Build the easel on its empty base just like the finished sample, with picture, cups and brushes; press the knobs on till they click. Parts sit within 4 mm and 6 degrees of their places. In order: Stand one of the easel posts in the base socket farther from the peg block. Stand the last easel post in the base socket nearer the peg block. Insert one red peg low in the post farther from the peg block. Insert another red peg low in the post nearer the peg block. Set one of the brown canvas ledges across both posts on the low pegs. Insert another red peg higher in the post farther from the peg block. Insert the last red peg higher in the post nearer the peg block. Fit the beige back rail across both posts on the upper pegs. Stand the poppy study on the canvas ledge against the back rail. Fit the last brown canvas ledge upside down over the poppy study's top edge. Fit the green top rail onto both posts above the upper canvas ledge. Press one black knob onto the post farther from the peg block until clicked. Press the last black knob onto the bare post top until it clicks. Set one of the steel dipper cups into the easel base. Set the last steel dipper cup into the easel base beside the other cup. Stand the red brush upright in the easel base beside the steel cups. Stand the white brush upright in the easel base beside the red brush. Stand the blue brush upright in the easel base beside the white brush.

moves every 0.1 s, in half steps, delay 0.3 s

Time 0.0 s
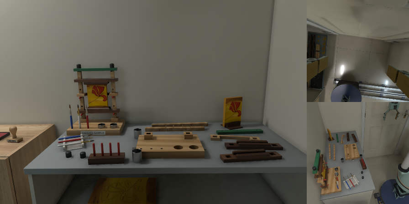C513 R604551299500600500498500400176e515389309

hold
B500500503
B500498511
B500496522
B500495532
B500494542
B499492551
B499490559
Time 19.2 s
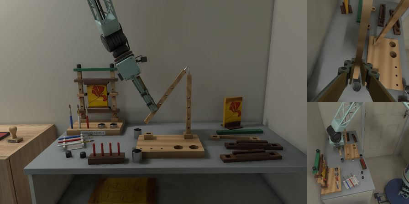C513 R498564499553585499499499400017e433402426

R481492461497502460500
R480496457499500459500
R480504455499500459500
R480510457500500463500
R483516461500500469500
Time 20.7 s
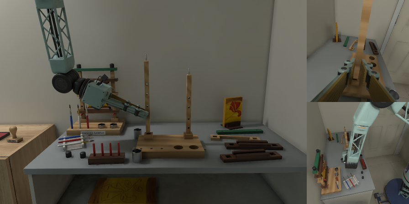C513 R489567479590543499499500400017e410419443

R500510500
R500510500
R500510500
R500510500
R500510500
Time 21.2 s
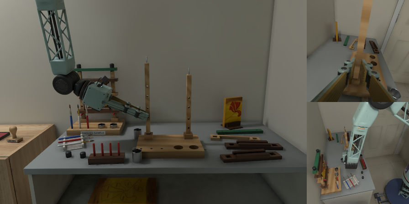C513 R489570479590543499499500400017e410421444

hold
hold
R500500500
R500512500
R498528500
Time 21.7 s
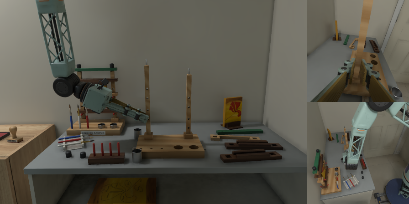C513 R489571479590543499499500400017e410422445

R498536500
R500536500
R500530500
R500522500
R500512500
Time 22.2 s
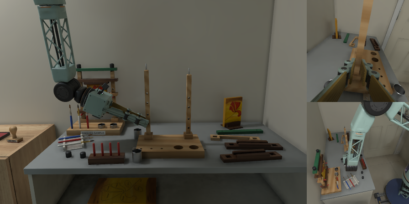C513 R489578479591542499499500400017e410429449

hold
R500500500502500502500
R500500500
hold
R498500500500500498510
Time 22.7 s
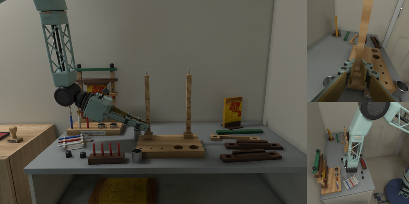C513 R489582479590543499499501400017e411431450

hold
hold
R500498500
hold
hold
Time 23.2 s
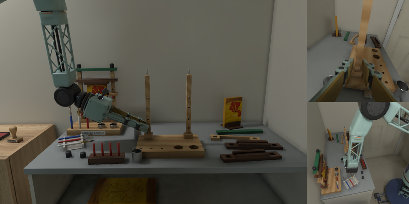C513 R489581479591542499499501400028e410431450

hold
hold
hold
hold
hold
hold
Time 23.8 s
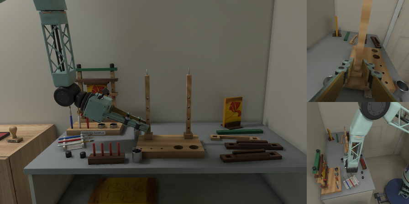C513 R489581479591542499499501400028e410431450

hold
hold
R486494501
R469484500
R454474496
R452468488498500502503
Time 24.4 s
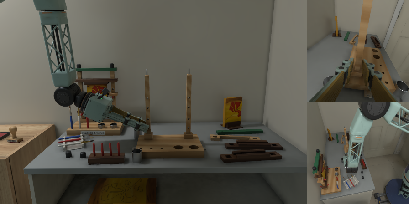C513 R488581479591542500499501400028e410431450

R460456466496500511500
R469442441496502519500
R478438429495502526500
R481442430496504528500
R483442432496504529500
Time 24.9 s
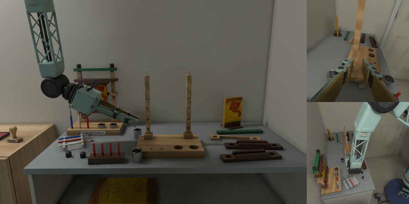C513 R476570471588548500500500400031e402415440

R482442436498504529500
R484440436500506527500
R483440438502506526500
R482440445503504522500
R486452456501504516500
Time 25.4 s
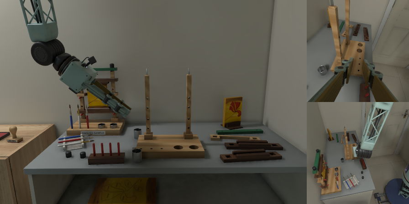C513 R471554453573568499500499400031e407385413

R490468472
R497484486497502505500
hold
hold
hold
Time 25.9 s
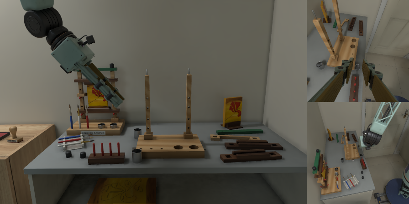C513 R468543443564577500499501400031e409371393

R500502500
R500510500e498510502
R500522500e498524500
R500536498e498536500
R500546500e499544506
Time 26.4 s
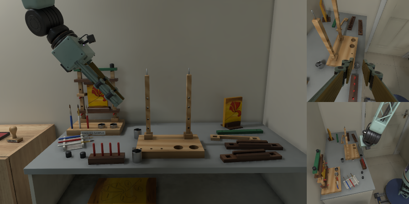C513 R468544443564577499499500400031e410372394

R500550500e500546508
R500546500e499544506
R500538500e500538500
R500536500e500536498
R500536500e500538498
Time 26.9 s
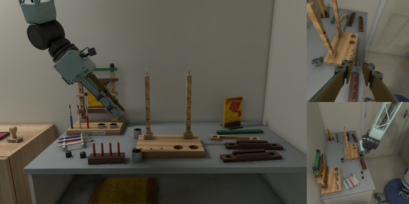C513 R468556443564577499498500400031e410383396

R500536500e500538498
R500536500e500538498
R500538500e500540498
R500538500e500540498
R500532500e498536492
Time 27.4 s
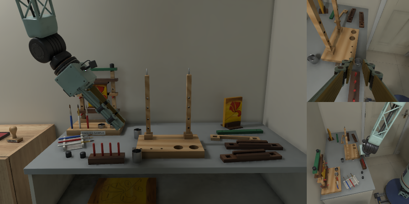C513 R468566443564577499499500400031e410394395

R500520500e497524488
hold
hold
hold
R500502500
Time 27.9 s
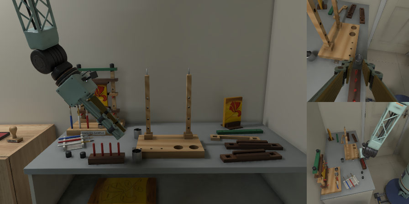C513 R468573443564577499499500400031e410401393

hold
R500506500
R500518500500502500500
R502528500500502498500
R502534500
R500534498
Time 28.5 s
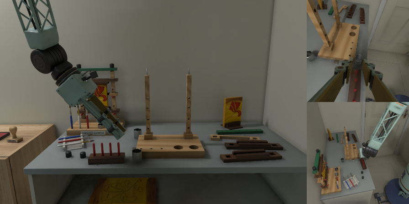C513 R468574443564577499498500400031e410402395

R498532500
R498522500
R500512500
hold
hold
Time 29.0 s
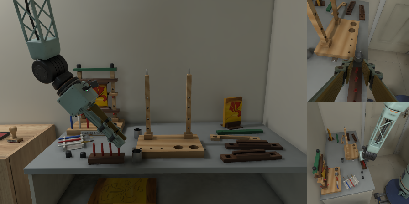C513 R468582443565576498498500400031e410408403

R500498500500500502469
hold
R500500500
hold
hold
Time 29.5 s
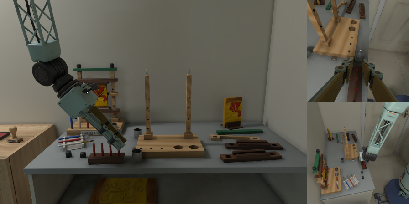C513 R468583443564577498498500400031e410407403

hold
hold
hold
hold
hold
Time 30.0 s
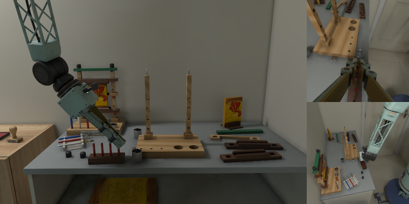C513 R468583443564577498498500400006e410407403

R500482500
R502464500
R506460501505506505500
R515466503508512510500
R522474499510518518500
R524482499515522521500
R527486500517524523500
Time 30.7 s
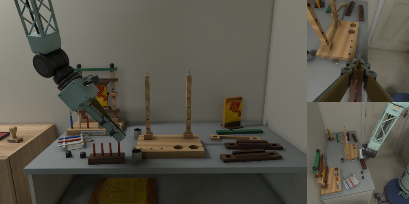C513 R469575443561579498493503400006e412402394

R525488501515524523500
R527490500515524523500
R527492502517522523500
R525492503517522523500
R525494503517524523500
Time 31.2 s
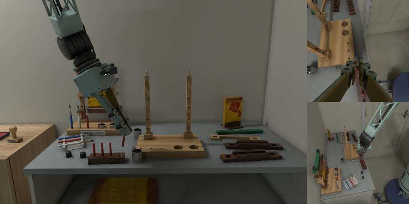C513 R476571443542591498469512406006e423396382

R525496501517524523500
R527498500517522523500
R527498502517522523500
R527500502517524523500
R527502502517524523500
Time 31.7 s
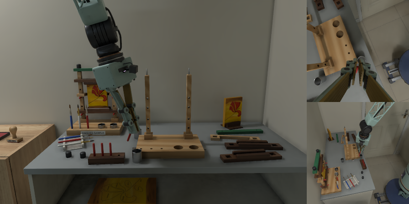C513 R484570444520598507444517419006e434394374

R529504502519522520500
R529506504519522522500
R529506504517524523500
R531506503517524523500
R531508503519524522500
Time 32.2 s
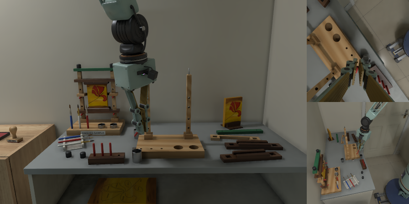C513 R491571444503598519426515435006e446395369

R533510503519524522500
R533510503519524522500
R536510505519524522500
R538512506519524520500
R540514506519524520500
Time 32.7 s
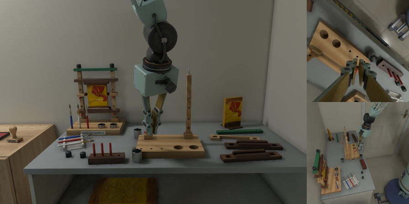C513 R500573445488593535411506455006e461399366

R542516505519524520500
R544516507521524520500
R549516508521524520500
R553518507521524520500
R557520506521524520500
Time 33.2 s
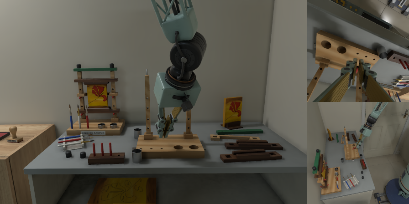C513 R512577447481582553403492477006e478407365

R563522509521524520500
R565522508521524520500
R566520510518522519500
R557516510515520513500
R534508517508512507500
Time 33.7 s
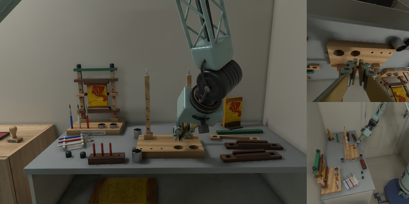C513 R528582449479567571403475495006e499420363

R509502523
R498500517500502498500
hold
hold
hold
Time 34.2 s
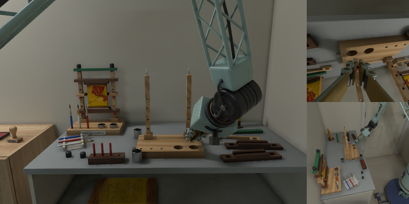C513 R536584454481561577405469502006e506427364

hold
R500500502
R501500504
R500500508
R500498510
R500500510
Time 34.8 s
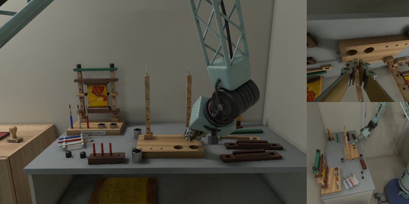C513 R536584454482561577405469502006e506427364

R500500510
R500500510
R500500510
R500500510
R501500512
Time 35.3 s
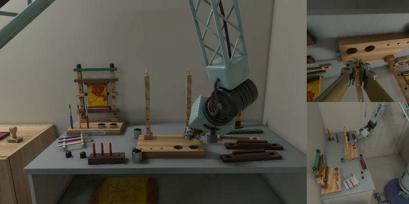C513 R536584457482561577405469502006e506427365

R500500510
R500500510
R500500510
R500500510
R500500510
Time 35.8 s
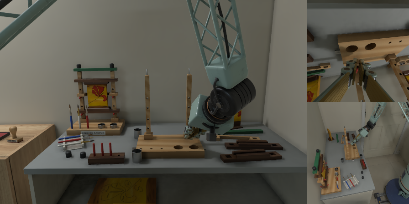C513 R536584460482561577405469502006e505428367

R500498510
R503500512
R503500512
R500500510
R498500511
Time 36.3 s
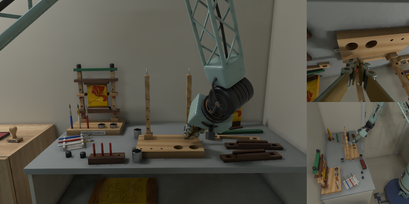C513 R537584463481561577405469502006e505428369

R499500513
R501500512
R500500510
R500500508
R501500506
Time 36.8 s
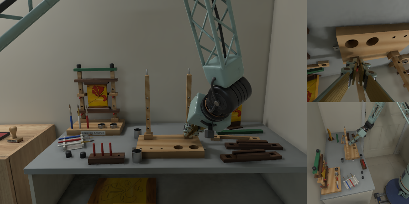C513 R537584466482561577405469502006e504429371

hold
hold
hold
hold
R500500500500500500512
